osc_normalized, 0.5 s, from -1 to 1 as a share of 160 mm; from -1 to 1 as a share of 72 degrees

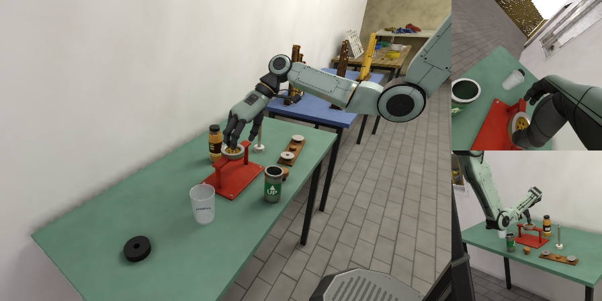R 579 229 996, 21 10 -97, 7 99 11, 74, tips 20 9 149, 31 103 150, 8 103 150, -13 48 80. Camera 94 780 1401, 61 -60 -52, -71 -70 -3

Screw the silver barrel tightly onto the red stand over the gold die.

[-0.424, -0.003, 0.008, -0.037, -0.069, 0.259, -0.30, 0.000, 0.000, 0.000, 0.000, 0.000, 0.000, 0.000, 0.000, 0.000, 0.000, 0.000, 0.000]
